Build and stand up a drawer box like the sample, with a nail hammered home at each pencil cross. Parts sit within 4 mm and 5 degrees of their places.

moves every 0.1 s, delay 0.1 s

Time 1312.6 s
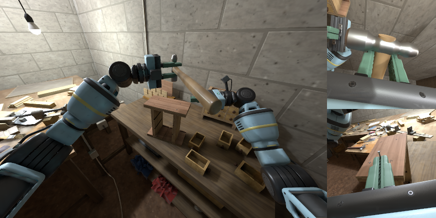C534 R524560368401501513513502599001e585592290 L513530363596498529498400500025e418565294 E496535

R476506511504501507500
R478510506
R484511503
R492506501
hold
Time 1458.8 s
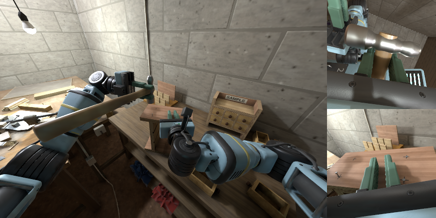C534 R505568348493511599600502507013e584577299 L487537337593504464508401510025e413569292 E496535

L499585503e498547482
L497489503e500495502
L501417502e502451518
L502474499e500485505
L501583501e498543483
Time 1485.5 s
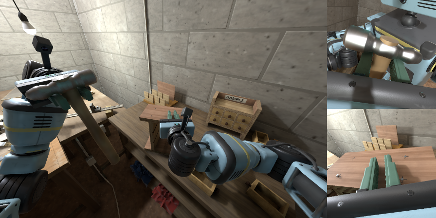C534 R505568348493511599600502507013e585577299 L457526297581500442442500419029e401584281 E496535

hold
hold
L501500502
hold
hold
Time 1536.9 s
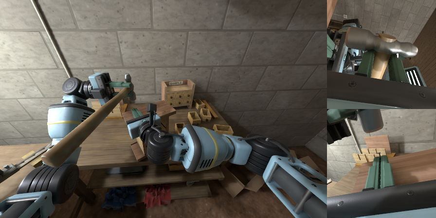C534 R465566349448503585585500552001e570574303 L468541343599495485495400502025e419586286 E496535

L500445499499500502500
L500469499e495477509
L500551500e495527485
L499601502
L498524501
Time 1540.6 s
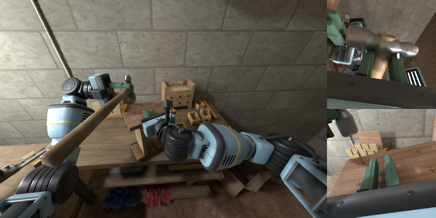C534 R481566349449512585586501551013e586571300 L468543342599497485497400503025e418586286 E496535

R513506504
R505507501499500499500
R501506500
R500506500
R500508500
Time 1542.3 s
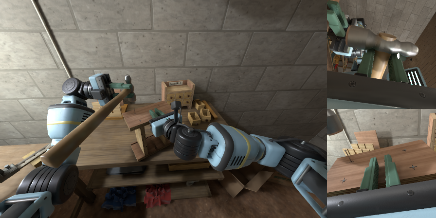C534 R485568351449510585586500551013e589572299 L468543342599497485497400502025e418586287 E496535

L502499503495493504500
L502500503495492505500
L501500502496493504500
L500500502497496502500
hold
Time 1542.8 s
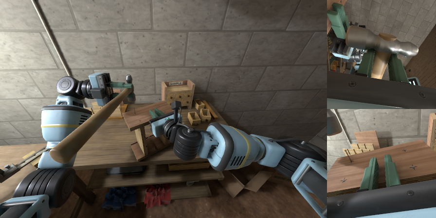C534 R485568351449510585586500552013e589572299 L469543343600503497503400509025e416589285 E496535

hold
hold
L500499501
hold
hold
L500500502
hold
L500500502
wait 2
L500465501
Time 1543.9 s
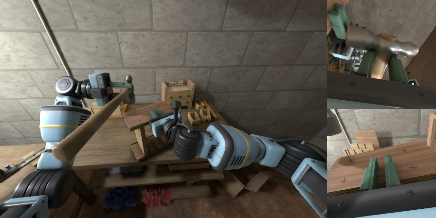C534 R485568351449510585586500552013e589572299 L469543343600503497503401510025e416588285 E496535

L500446501e495465516
L500507501e483500495
L500595504e486552467
L498570503
L499463501
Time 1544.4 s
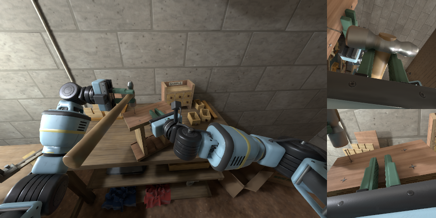C534 R485567351449510585586500552013e590572299 L469552343600501497501400509025e412593281 E496535

L502413501
L502479500
L500581502
L498575504
L498472501e497484508
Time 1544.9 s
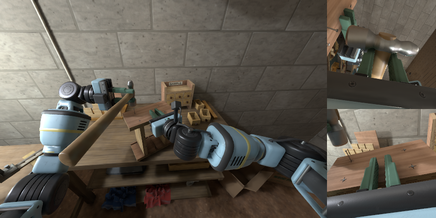C534 R485567351449510585586500552013e590572299 L469552343600500497501400509025e413593281 E496535

L501411501e496444529
L501467500e497480510
L501573502e500542476
L498583504
L498482502
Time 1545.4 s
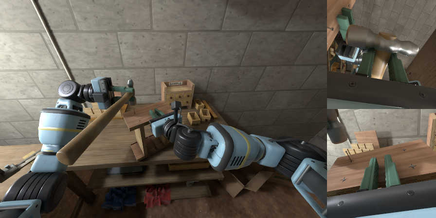C534 R485568351449510585586500552013e590572299 L469553343600501497501400509025e412593281 E496535

L501412501
L502457499
L501564501
L498589504
L498494502e497497501
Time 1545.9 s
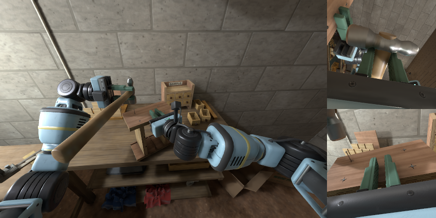C534 R485568351449510585586500552013e590572299 L469553343600501497501400509025e413594281 E496535

L501414501e497447529
L501450500e497470516
L501556501e499532481
L499593504
L498504502
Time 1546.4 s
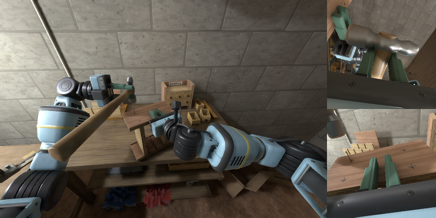C534 R485568351449510585586500552013e590572299 L469553343600501497501400509025e412593280 E496535

L501417501
L501442500
L501545500
L499596503e500555469
L498516503499500499500e498509494
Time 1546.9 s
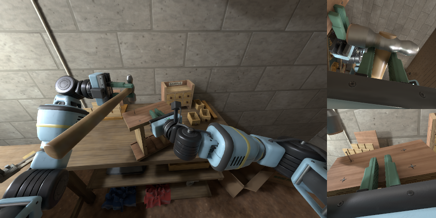C534 R485568351449510585586500552013e589572299 L469553343600501497501400509025e412594280 E496535

L500422501e499452527
L501434501e498460522
L501535501e498520488
L499597503e501556469
L498526502e501516491
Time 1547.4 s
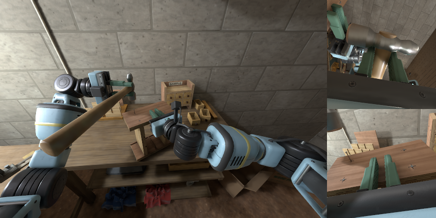C534 R485567351449510585586500552013e589572299 L469553344600502497502400510025e412593280 E496535

L500427501
L502428501
L501523501
L499597503
L498537503
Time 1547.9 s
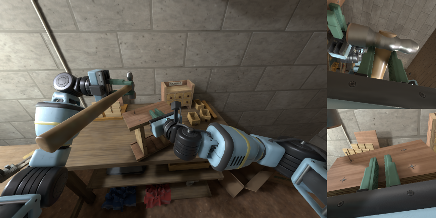C534 R485568351449510585586500552013e589572299 L469553344600503497503401510025e412593281 E496534

L500433501
L502422501
L501512500e495505495
L499596503e497553469
L497548503
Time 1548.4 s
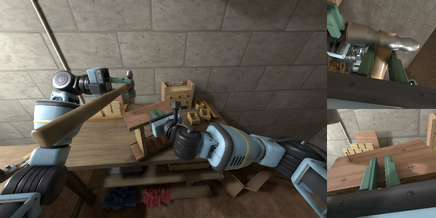C534 R485568351449510585586500552013e589572299 L469553344600503497504401510025e411593281 E496534

L499439501
L502417502
L502501500
L499592502
L498555503
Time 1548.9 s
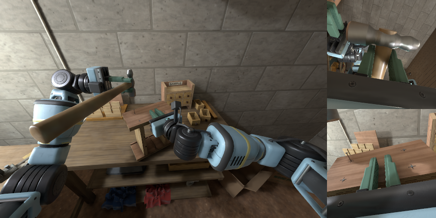C534 R485568351449510585586500552013e589572299 L469552344600503497504401510024e412592282 E496534

L499448501e497470517
L502416501e501450528
L501495500e504497502
L500589503e504551472
L498571504
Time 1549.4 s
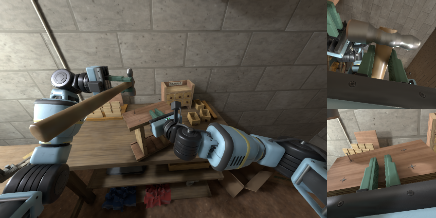C534 R485568351449510585586500552013e589572299 L469552344600504497504401510024e412592282 E496534

L499483501
L502463502
L501473500
hold
hold
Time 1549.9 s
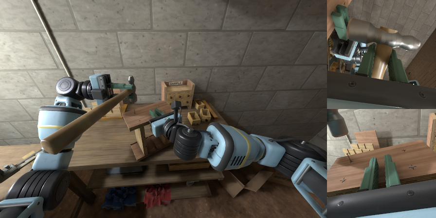C534 R485567351449510585586500552013e589572299 L469544343600503497503401510024e413588284 E496535

hold
hold
L500500502
hold
hold
hold
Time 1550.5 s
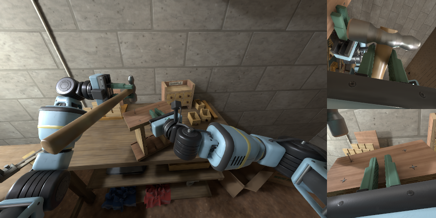C534 R485567351449510585586500552013e589572299 L469544343600503497503401510024e413588284 E496535

L499467496500500503500
L497448492500501505500e488463514
L497506494e477496494
L499594501499500501500e484548467
L498575503
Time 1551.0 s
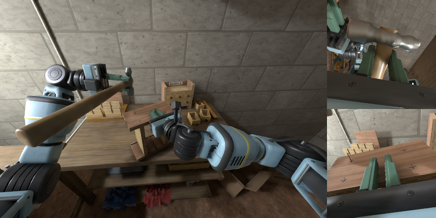C534 R485568351449510585586500552013e589572299 L468550341600508497509401510024e406589281 E496535

L499469501
L501414502e507449532
L501476500e499485508
L501582502e494543473
L498573503
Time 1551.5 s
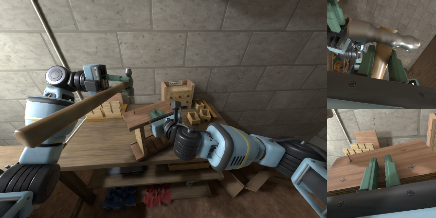C534 R485568351449510585586500552013e589572299 L468550341600508497509401510024e406590281 E496534

L498469501
L501414502e507448532
L502475500e500485508
L501580502e495544473
L497572503
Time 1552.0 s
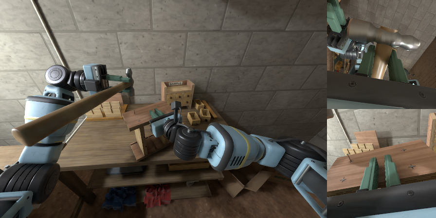C534 R485568351449510585586500552013e589572299 L468550341600509497509401510024e406590281 E496534

L498465501
L502415501e505449531
L502483500e499489505
L500586502e496547471
L497564503e497536478
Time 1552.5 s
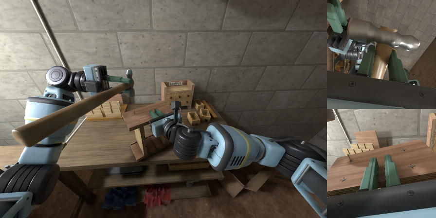C534 R485568351449510585586500552013e589572299 L468552341600509497509401510024e406590281 E496534

L498454501e501475515
L502417501e505450530
L502495500e499496502
L500590503e496550470
L497554503
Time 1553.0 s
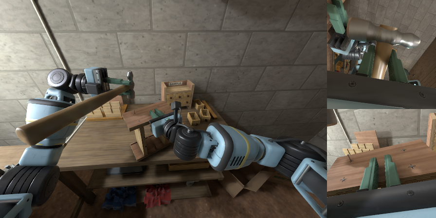C534 R485568351449510585586500552013e589572299 L468553341600509497509401510024e406591280 E496534

L499442501
L502420501e505452529
L502506500e504504498
L500594503e502554470
L497546503
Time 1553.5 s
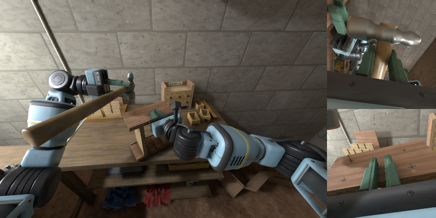C534 R485568351449510585586500552013e589572299 L468555341600508497509401510024e408592280 E496534

L499436501
L502421501
L502509500
L499593503
L497555503e499531481
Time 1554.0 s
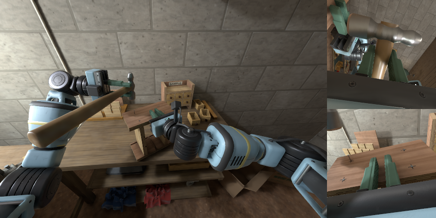C534 R485567351449510585586500552013e589572299 L468554341600508497509401510024e408593280 E496534

L499474500e496485508
L502463502
L501480501
hold
hold
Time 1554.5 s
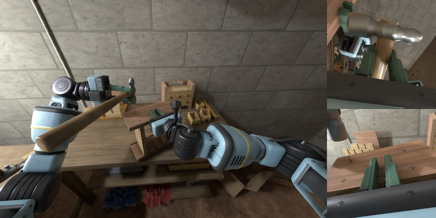C534 R485568351449510585586500552013e589572299 L468546341600508496508401510024e408588283 E496535

hold
hold
L500465496501500500500
L499445492502500499500e495470513
L499503494e492503494
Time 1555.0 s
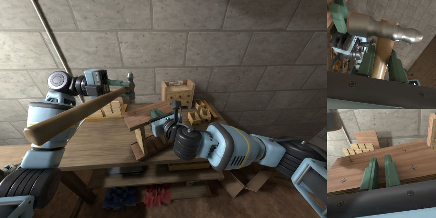C534 R485568351449510585586500551013e589572299 L468533339600508496508401508024e407581286 E496535

L499589501e496550469
L498582504
L499481502
L501411501e509449535
L501458500500500502500e500474516
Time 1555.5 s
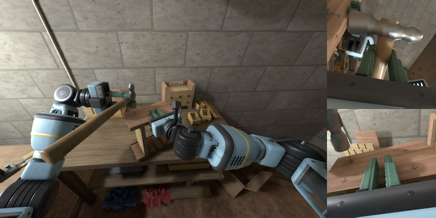C534 R485568351449510585586500551013e589572299 L468537339600507496507401508024e408585284 E496535

L501565502e492532478
L498588504
L498494502
L501414501e508450533
L502450500e500470518
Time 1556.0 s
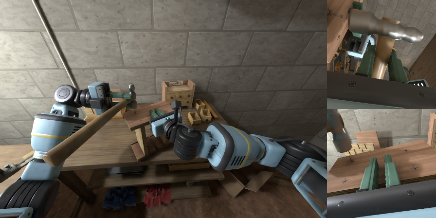C534 R485568351449510585586500551013e590572299 L468538339600508496508401508024e407585284 E496535

L501556501e493529479
L497593503e496551467
L497506502e499503498
L502417501e507452532
L503442500e500465521
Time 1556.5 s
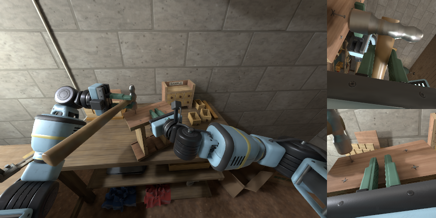C534 R485568351449510585586500551013e589572299 L468534339600508496508401507024e407585283 E496535

L501546501e495524483
L497596504e497553467
L497517502e499509495
L501422501e507456530
L502433501e501460524
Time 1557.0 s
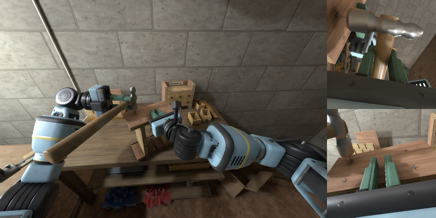C534 R485568351449510585586500551013e589572299 L468535339600508496508401507024e407587283 E496535

L501534501e495517488
L498597503e497553467
L498527502e499515491
L501428501e506459527
L502427501e501457527
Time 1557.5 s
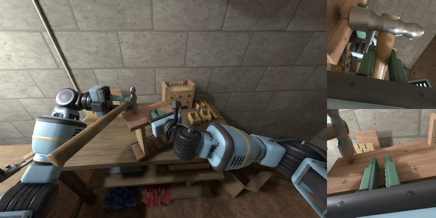C534 R485568351449510585586500551013e590572299 L468543339600507496508401509024e407587282 E496535

L501523501e496511492
L498597504e497553467
L498535503e499520487
L500431501e504461525
L502425501e506457528
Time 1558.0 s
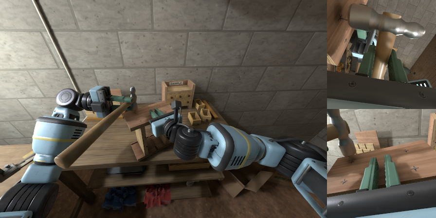C534 R485567351449510585586500551013e590572299 L468543339600507496507401509024e407587282 E496535

L501518500e503511494
L499596503e501554467
L497553502
L500473501
L503463502
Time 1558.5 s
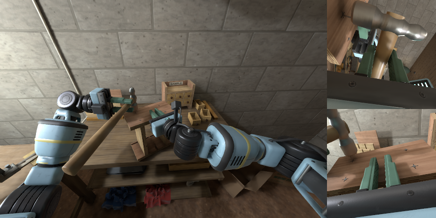C534 R485568351449510585586500551013e590572299 L468552339600506497507400507024e408593279 E496535

L501480501
hold
hold
hold
hold
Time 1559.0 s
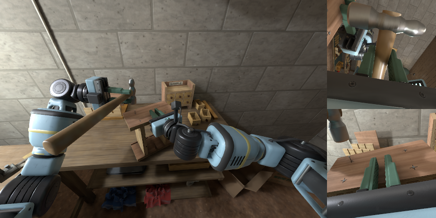C534 R485568351449510585586500551013e589572299 L468547339600508496508401508023e407590281 E496535

L500489501
L499478501501500500500
L497474502505497502500
L495477504508494504500
L492484505512492505500
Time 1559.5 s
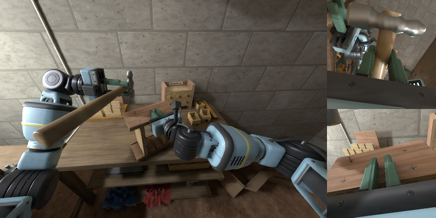C534 R485568351449510585586500552013e589572299 L466537339599511501511401502023e405584284 E496535

L491491505514491506500
L490495505514490507500
L490494506514490507500
L491494506514491506500
L491494506514491506500
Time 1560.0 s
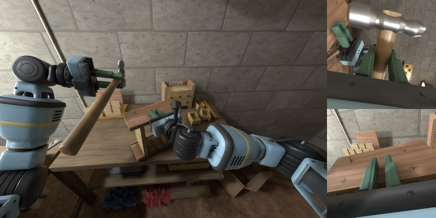C534 R485568351449510585586500552013e589572299 L461533342595521523525405479023e400581282 E496535

L490495506514490507500
L489494506514490507500
L490494505514491507500
L490494505514491507500
L490493506514491506500
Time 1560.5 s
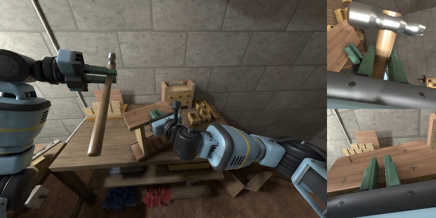C534 R485568351449510585586500552013e589572299 L456530344586524545543418462023e394581280 E496535

L489493506514490506500
L489493505514490507500
L489493505514491507500
L489492505514491507500
L489492505514490507500
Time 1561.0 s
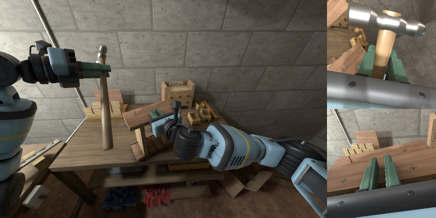C534 R485568351449510585586500552013e589572299 L450526346573519565560437451023e390581276 E496535

L489492505514490507500
L489492505514491506500
L489493505514491506500
L489492505515490507500
L489491505514490507500
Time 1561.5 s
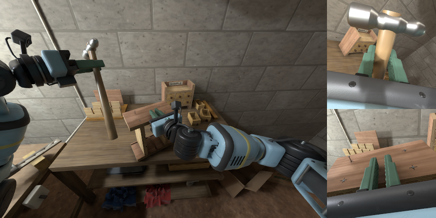C534 R485568351449510585586500552013e589572299 L444521348558508581577460450023e386582273 E496535

L490492504514491507500
L489492504514491507500
L489491504514490507500
L489491504514490506500e502508497
L489492503514491506500
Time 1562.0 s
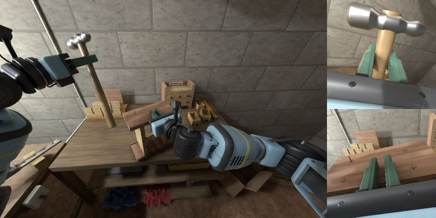C534 R485568351449510585586500552013e589572299 L438516350542491590589483457023e385585270 E496535

L490492503512492506500e496503494
L492493503510493505500e490497493
L494494503508494504500e490496494
L495496502507495503500e493498495
L497497501504498502500e497499497
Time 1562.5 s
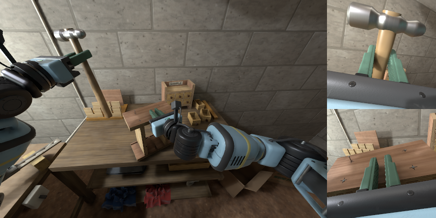C534 R485568351449510585586500552013e589572299 L434513350532477592594499467023e382585267 E496535

hold
L500500502500500500500
hold
hold
hold
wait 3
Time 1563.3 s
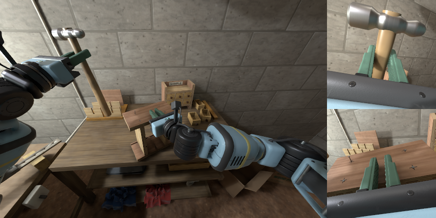C534 R485568351449510585586500551013e589572299 L434513350532477592594500467023e382586267 E496535

L499500502
hold
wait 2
L500500502500500500510
L500500502500500500505
L501501502
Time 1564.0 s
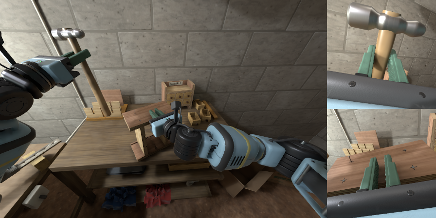C534 R485568351449510585586500551013e589572299 L434513350532477592594500467033e382586267 E496535

hold
hold
hold
L500501502497500501500
L500502502491500503500
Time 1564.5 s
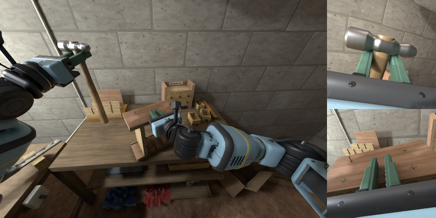C534 R485568351449510585586500551013e589572299 L434513350532479592594500467028e382585267 E496535

L500503502487500505500
L500504502485500506500
L500504502488500505500
hold
hold
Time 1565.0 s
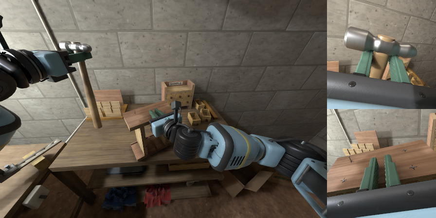C534 R485568351449510585586500551013e589572299 L434515351533500595595500467029e378574269 E496535

hold
hold
L500499501500500500472
hold
hold
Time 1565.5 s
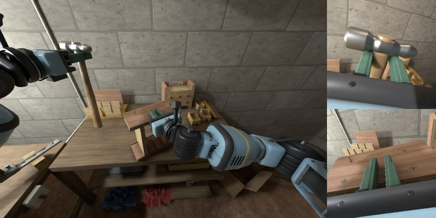C534 R485568351449510585586500551013e589572299 L434515350533500595595500467025e378574269 E496535

hold
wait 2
L503502502497502498500
L505505502494504496500
L508507501492506494500
L510508501490507493500
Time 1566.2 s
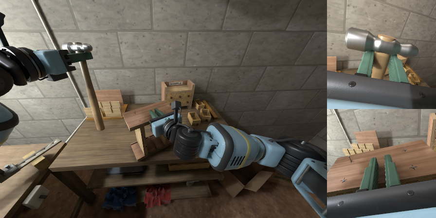C534 R485568351449510585586500551013e589572299 L436516350538505593592492463025e378574270 E496535

L511509500488508492500
L512509500487508492500
L512509500487509491500e507500507
L512509501487509491500e508501507
L512510501487508492500e507501506
